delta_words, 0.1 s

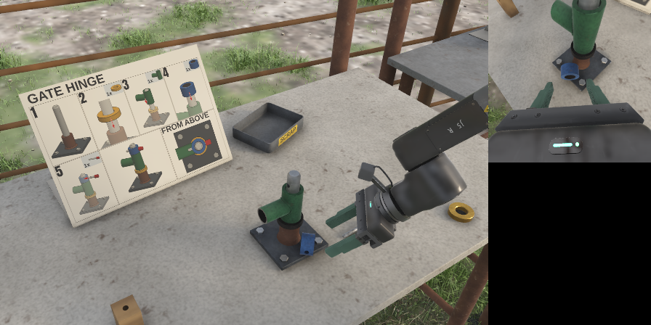R 174 677 618, -69 72 11, 16 0 99, 66. Camera 742, 0 62 78, 100 0 0

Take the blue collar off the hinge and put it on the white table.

R left 3 up 2 away 2 cw 1 tipleft 1
